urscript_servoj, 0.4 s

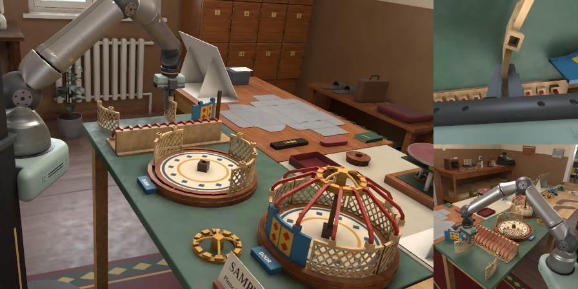R joints 48 44 31 87 -26 56 -47, 558 -272 68, 0 0 -100, 61 -79 0, 6. Torso joints 484. Base. Camera -963 -712 596, 91 14 -39, 19 -98 10
servoj([0.8370, 0.7742, 0.5387, 1.5188, -0.4510, 0.9724, -0.8252])
rq_move(242)
set_torso([0.484])
set_base([0.000, 0.000, 0.0000])

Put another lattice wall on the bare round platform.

servoj([0.9088, 0.5707, 0.4424, 1.5577, -0.2605, 1.0566, -0.4625])
rq_move(255)
set_base([0.000, 0.000, 0.0001])
